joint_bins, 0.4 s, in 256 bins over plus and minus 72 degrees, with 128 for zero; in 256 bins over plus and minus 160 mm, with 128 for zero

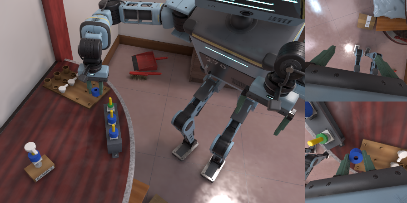R joints 105 70 -69 110 82 -91 1, 490 -387 101, 0 0 -100, 61 -79 0, 33. L joints 151 53 -83 131 117 -99 81, 380 206 297, 0 0 -100, 0 -100 0, 110. Torso joints 209. Base. Camera 961 229 805, -59 -40 -70, -63 77 9

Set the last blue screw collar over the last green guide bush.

134 124 127 131 130 124 58 65 128 128 128 128 128 128 128 255 129 128 128 128
